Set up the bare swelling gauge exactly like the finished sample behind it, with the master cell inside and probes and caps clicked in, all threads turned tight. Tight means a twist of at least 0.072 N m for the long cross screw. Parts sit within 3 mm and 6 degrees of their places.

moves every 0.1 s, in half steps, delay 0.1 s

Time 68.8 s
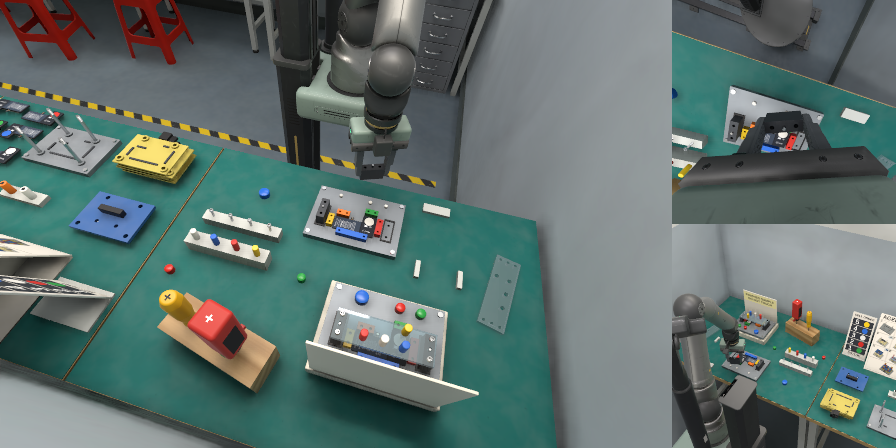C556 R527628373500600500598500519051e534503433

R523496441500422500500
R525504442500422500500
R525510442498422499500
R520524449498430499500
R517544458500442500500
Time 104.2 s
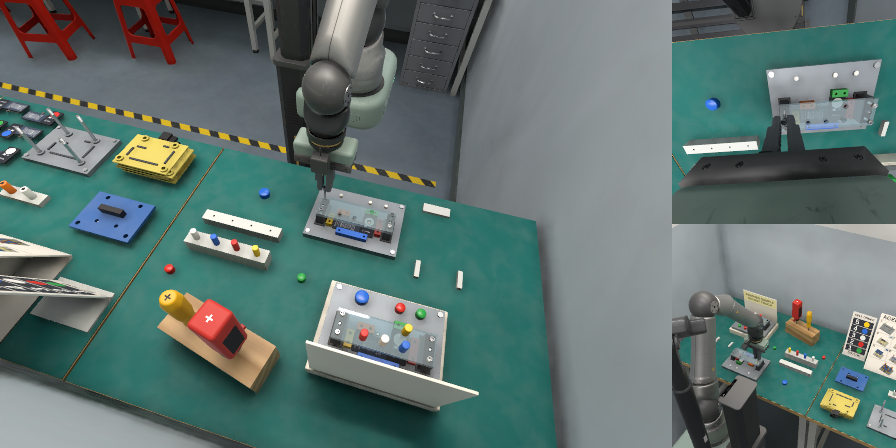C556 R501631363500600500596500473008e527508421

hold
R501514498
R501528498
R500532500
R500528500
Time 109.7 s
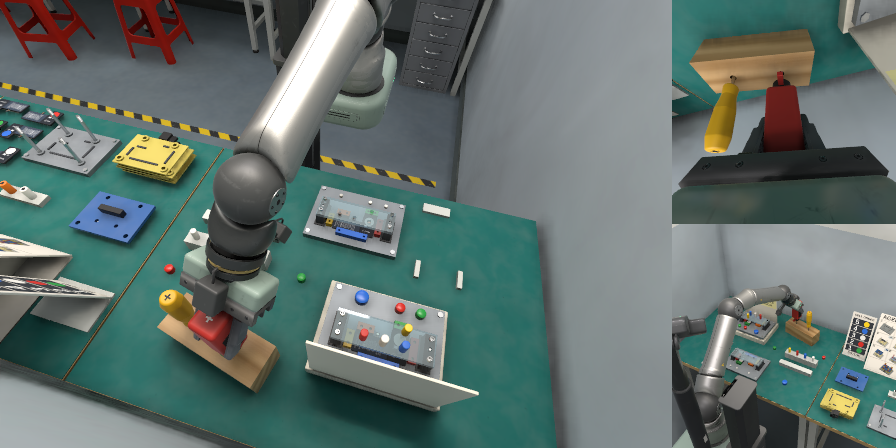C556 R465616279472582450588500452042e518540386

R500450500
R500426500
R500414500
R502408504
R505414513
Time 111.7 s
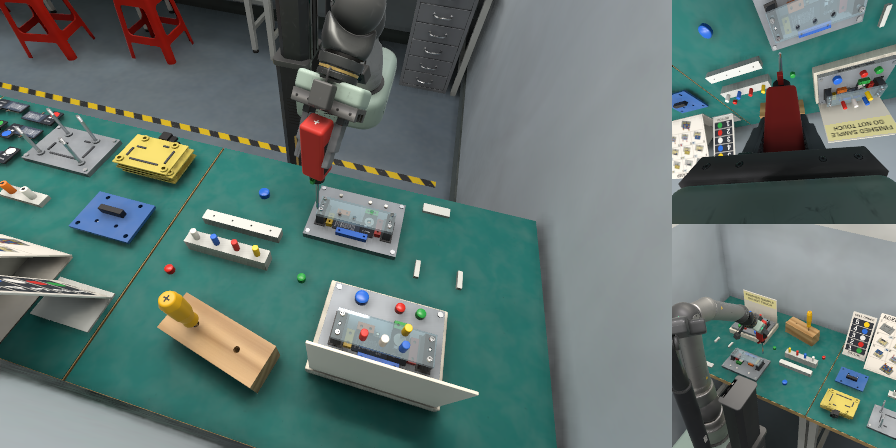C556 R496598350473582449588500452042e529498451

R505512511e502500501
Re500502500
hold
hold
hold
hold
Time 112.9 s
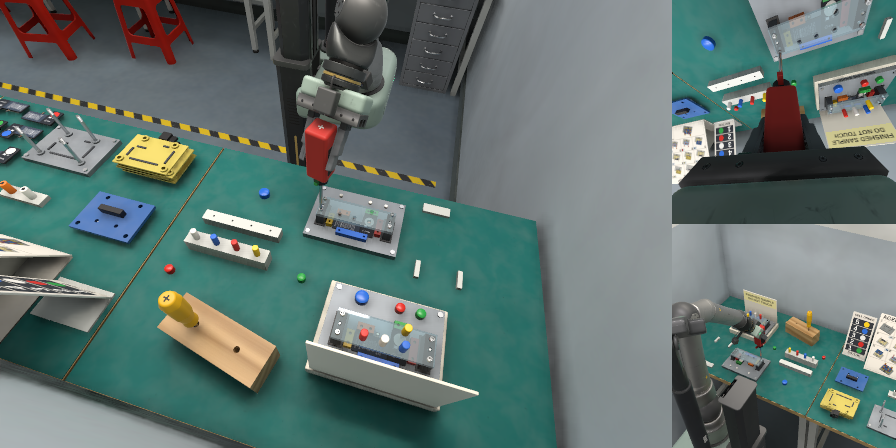C556 R497602352473582450588500452042e531498450

R498518499
hold
hold
hold
R500518500
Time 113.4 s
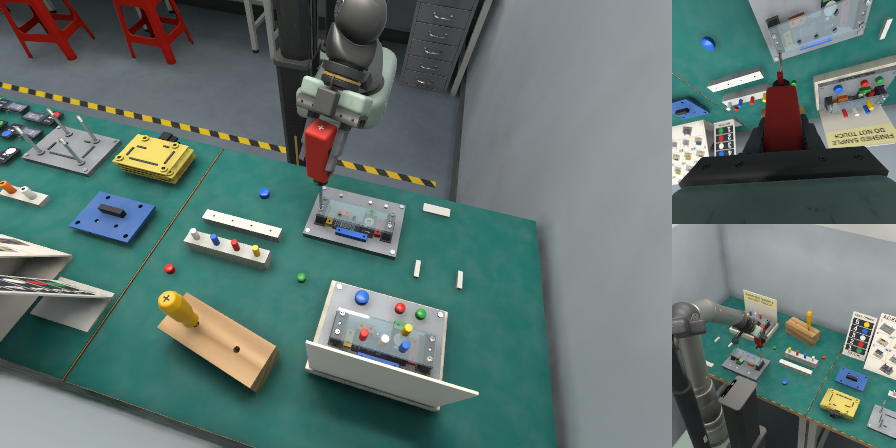C556 R497602352473582450588500452042e530498450

hold
hold
R498518499
hold
R498518499
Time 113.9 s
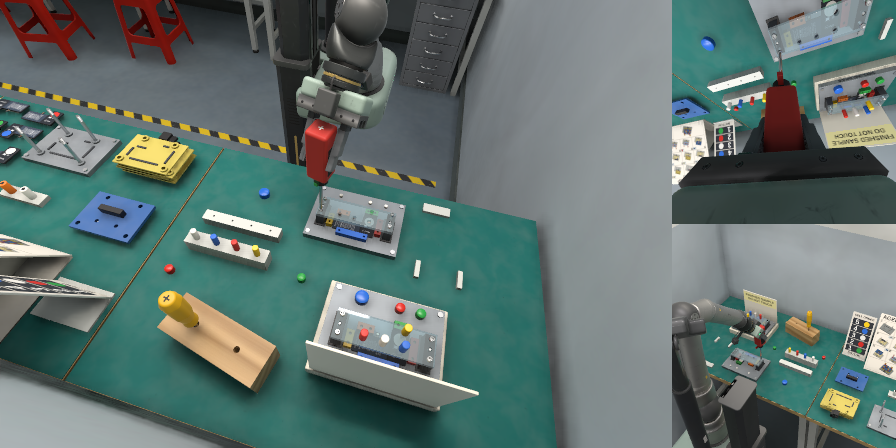C556 R497603352473582450588500452042e531498450

hold
hold
R500518500
hold
hold
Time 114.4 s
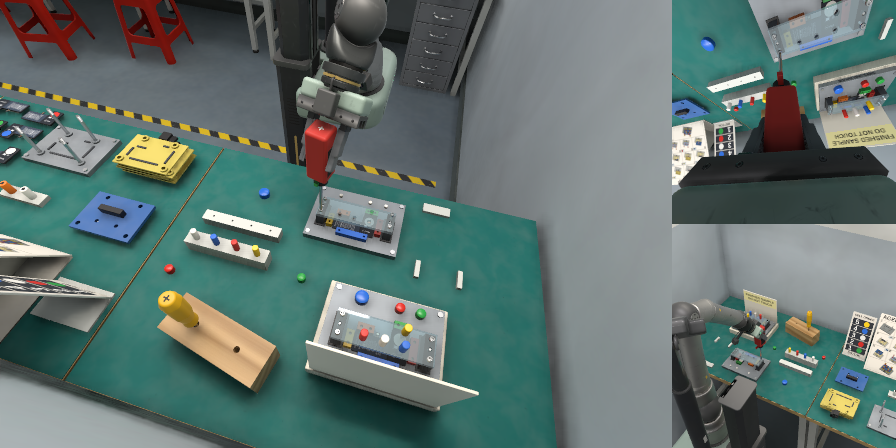C556 R497603352473582450588500452042e531498449

R498518499
hold
hold
hold
hold
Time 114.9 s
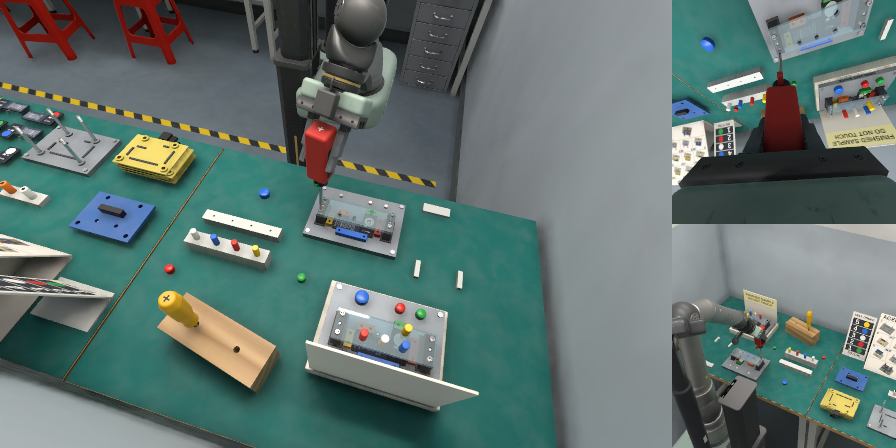C556 R497603352473582450588500452042e531498449

hold
hold
R500516500
hold
hold
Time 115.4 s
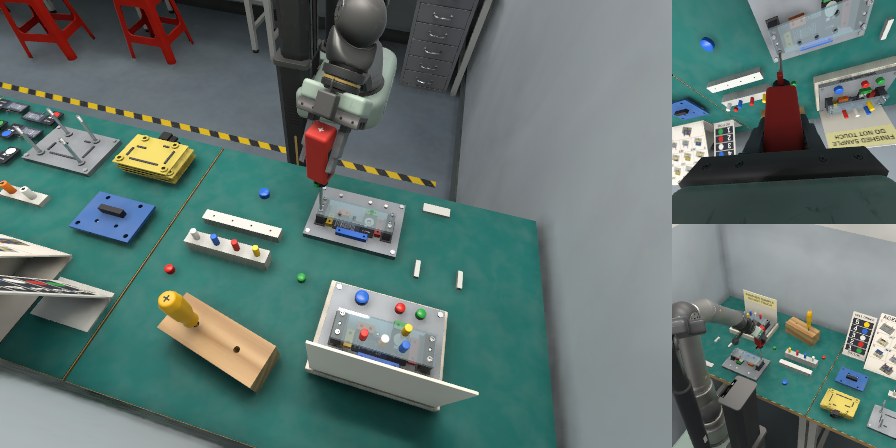C556 R497603352473582450588500452042e531498449

hold
hold
hold
hold
hold
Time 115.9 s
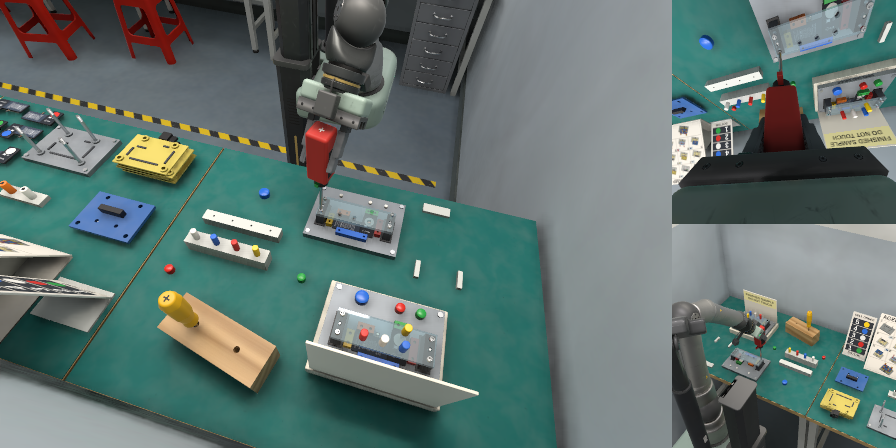C556 R497603352474582449589500454042e531498449

hold
R500506500500504500500
R502494501500500500500
R502476501
R502460504
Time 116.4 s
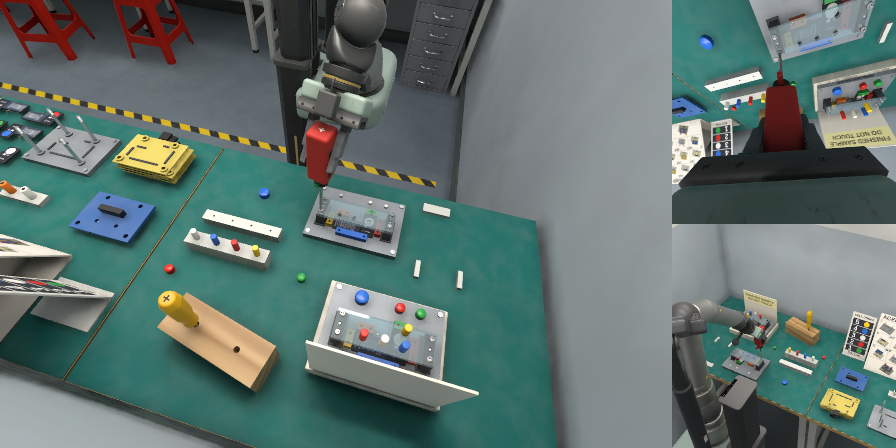C556 R498603352473582449589501455042e530498450

R504472519501502498500
R508490534e402498545
R507498539498504499500e418502539
R504502527497504501500e461502522
R505516513e502500501
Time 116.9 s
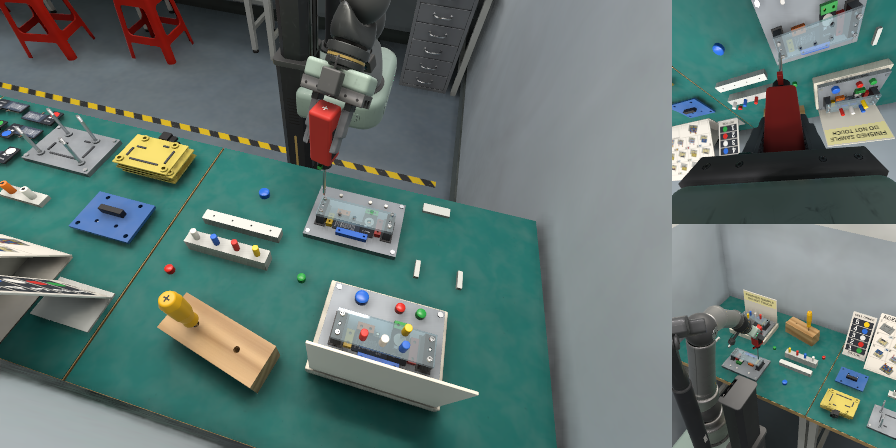C556 R499598359473582450588500452042e511497461

R504522505e525500488
R502522501e534500482
R500520500e535500480
R500518500e531500483
R500518500e525502485
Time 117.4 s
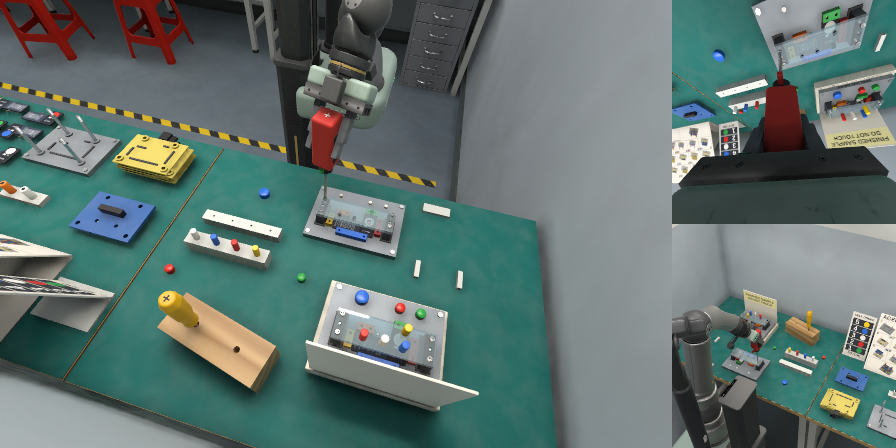C556 R500602360472582450588500452042e516497459

Re522502489
R500518500
hold
hold
hold
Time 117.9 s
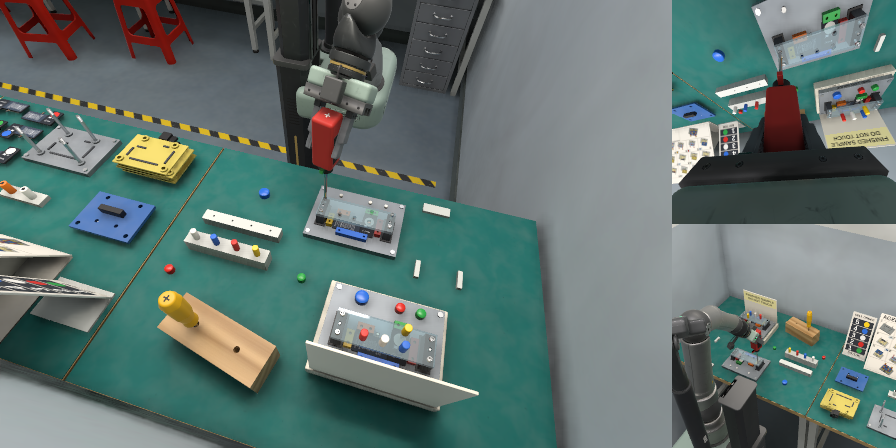C556 R500602360472582450588500452042e517497459

R500518500
hold
R500518500
hold
hold
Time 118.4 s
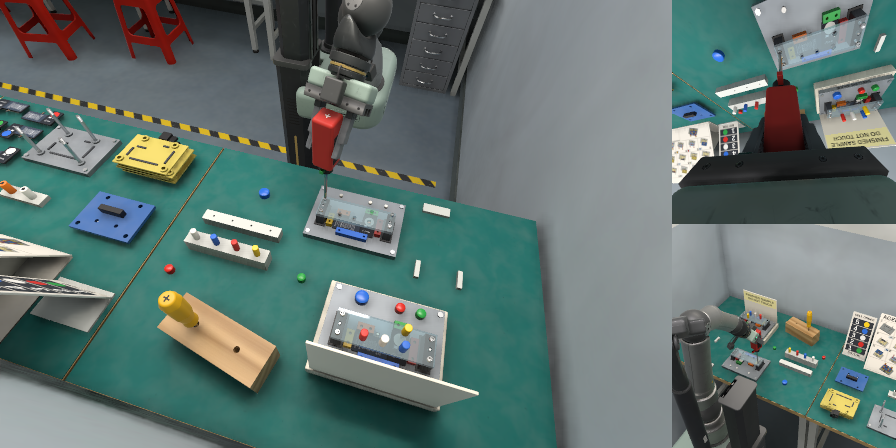C556 R500603360472582450588501452042e517497458

R500518500
hold
hold
hold
hold
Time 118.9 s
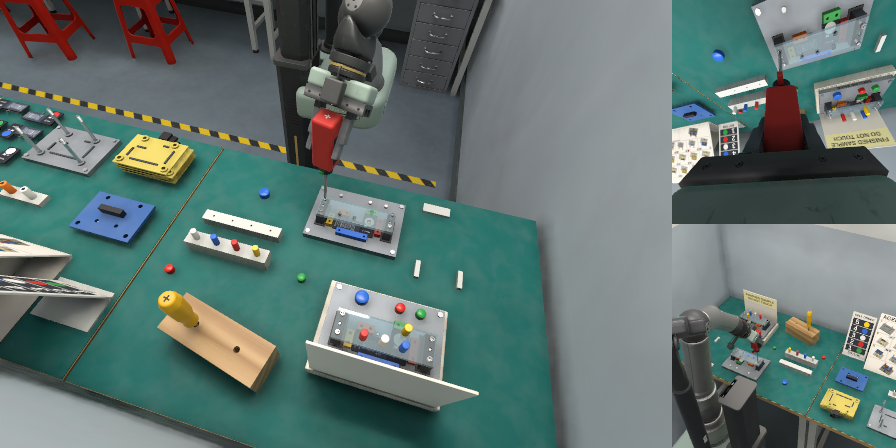C556 R500603360472582450588501452042e518497458

R500518500
hold
hold
hold
hold
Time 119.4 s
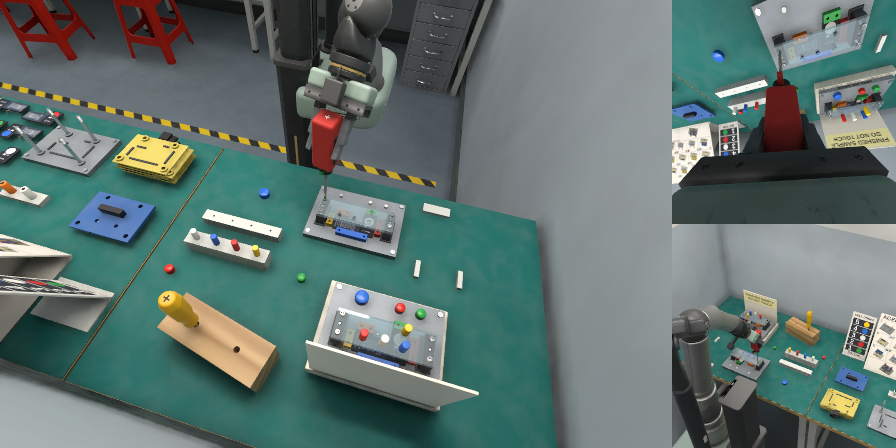C556 R500603360472582450588501452042e518497458

hold
R499516502
hold
hold
hold
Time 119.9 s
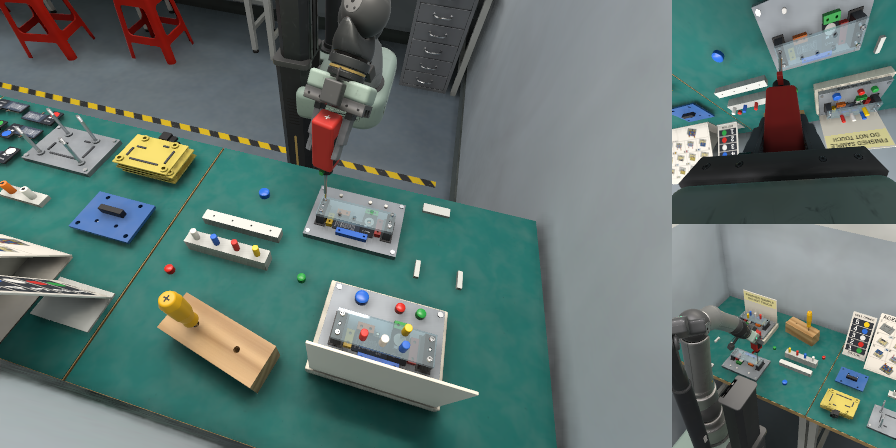C556 R500603360473582449589501454041e518497458

hold
hold
hold
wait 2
R500506500500502500500
R502494501e481502506
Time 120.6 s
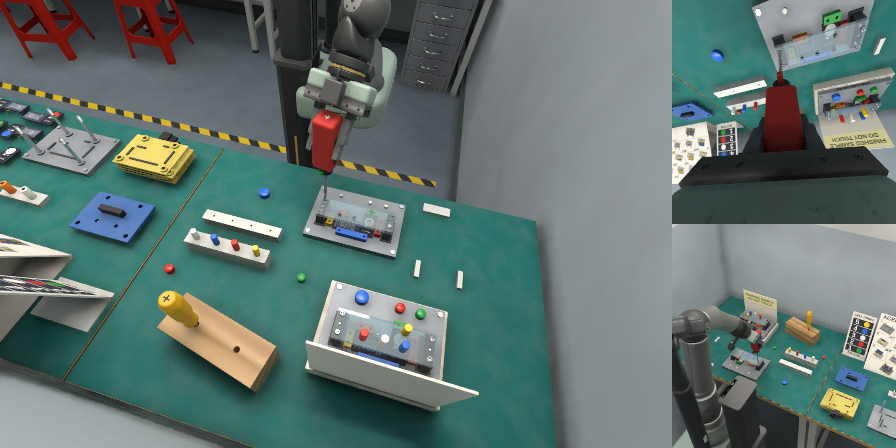C556 R500603360473582449589501454042e518497458

R503474499500500500500e449504521
R511452498e432504529
R548454489e470500511
R588478473500502500500e543496479
R613492466
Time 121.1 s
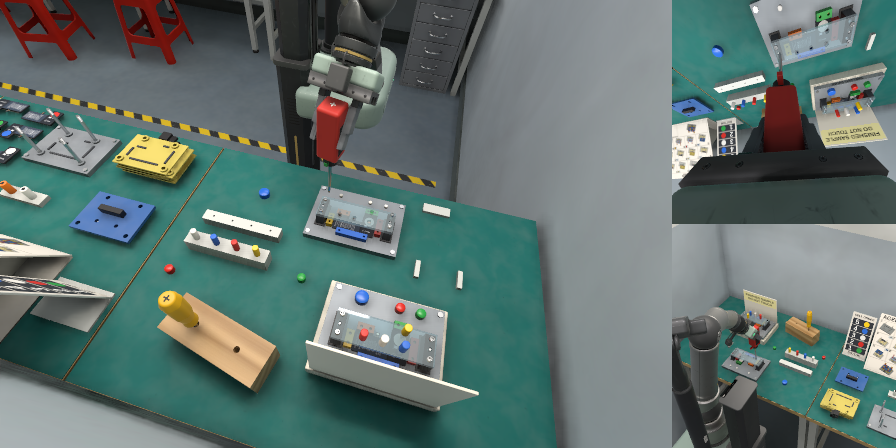C556 R504596359473582449589500454042e509497462

R612494467500502500500
R605496470
R593502474
R559514484498500499500
R523526494
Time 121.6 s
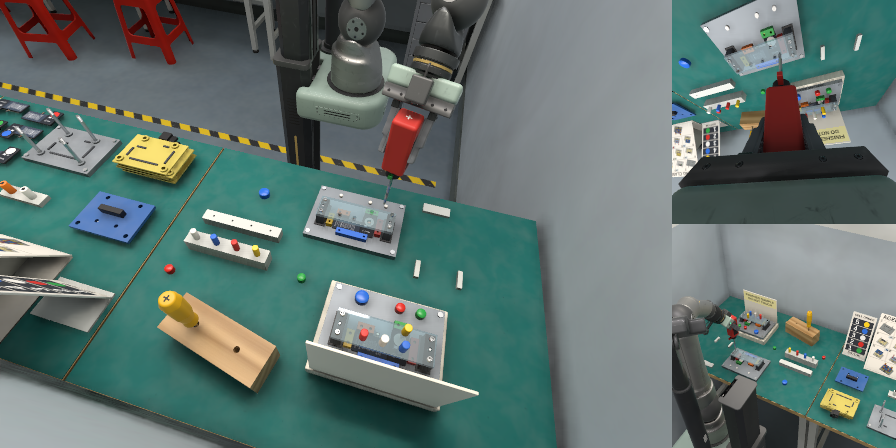C556 R533595350472582450588501452042e534498454

R503528499
R500526500
R500524500
R499522502
R498518499
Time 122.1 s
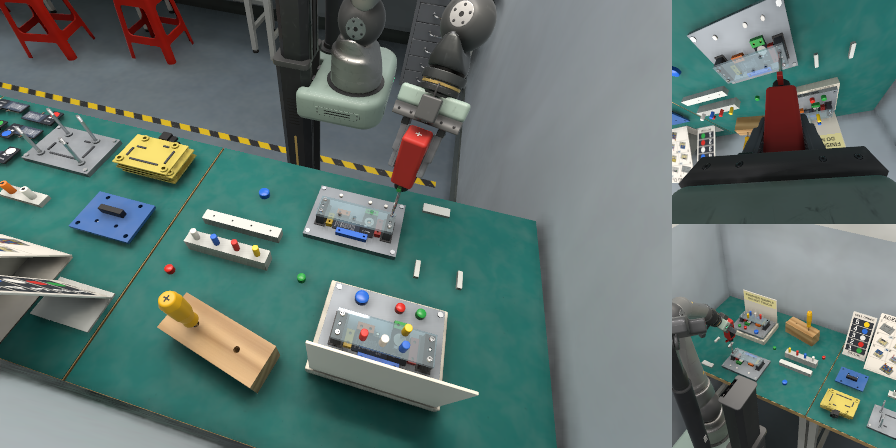C556 R536602349472582450588501452042e543500450

hold
hold
R498518499
hold
hold
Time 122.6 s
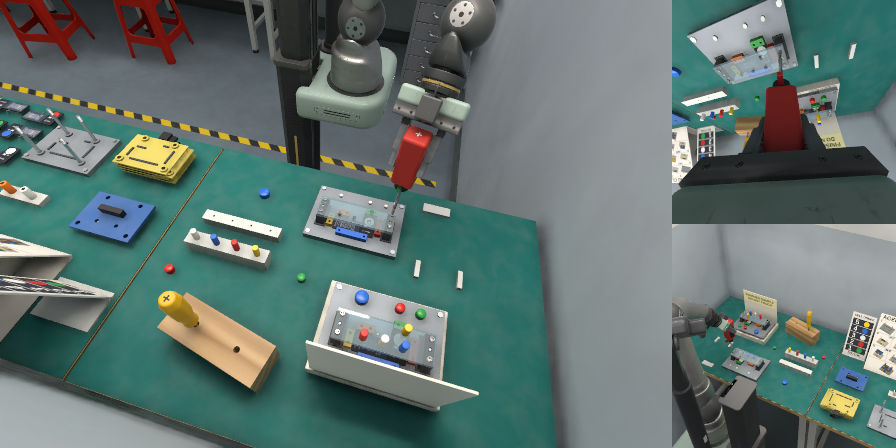C556 R536602349472582450588501452042e543500450

R498518499
hold
hold
R498518499
hold
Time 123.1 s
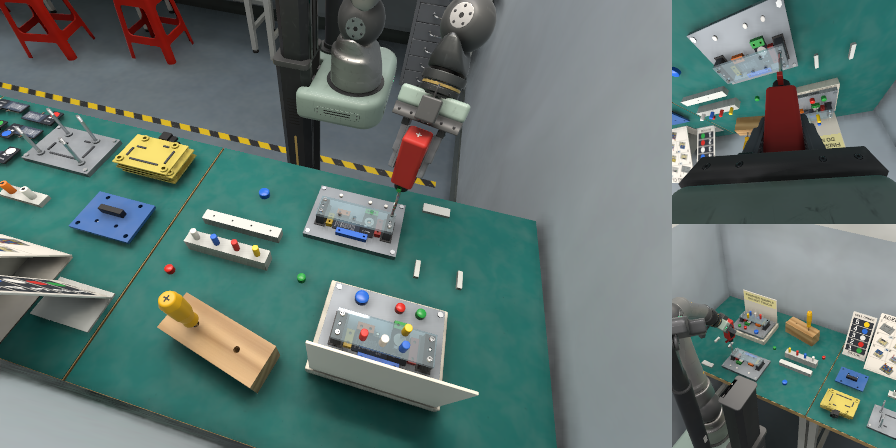C556 R536603349472582450588501452042e543500450

R498518499
hold
hold
hold
R498518499
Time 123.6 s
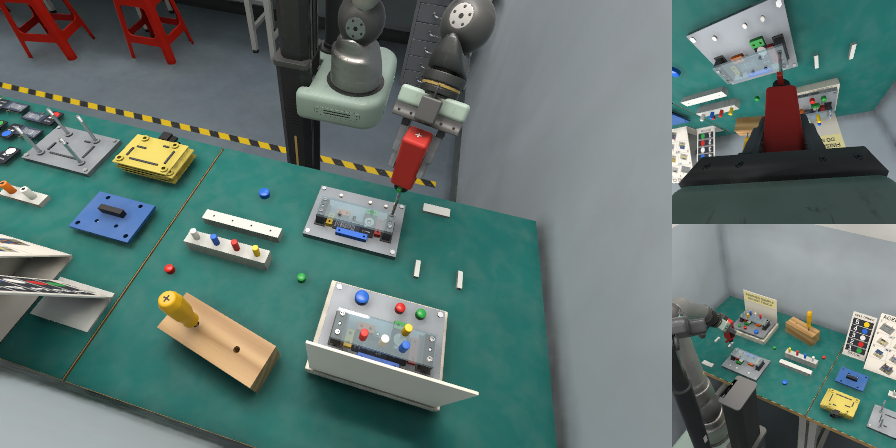C556 R536603349472582449588501452042e543500450

hold
hold
hold
hold
hold
